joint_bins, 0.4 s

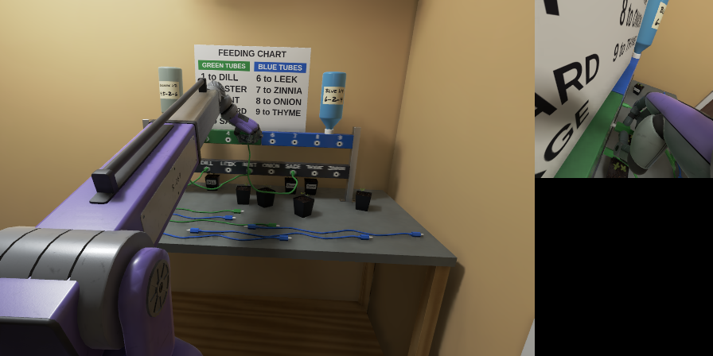R joints -24 105 270 -38 -86 98, 837 218 224, 36 13 -92, 33 -94 0, 0, tips 17 36 104, 19 58 103, 7 33 79, -8 29 71, -17 30 62. Torso joints 570. Base. Camera -89 -281 402, 87 40 -28, 42 -91 3

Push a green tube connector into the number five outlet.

127 128 131 128 128 129 0 128 128 128 128 128 128 128 127 125 128 127 125 128 128 126 128 128 128 128
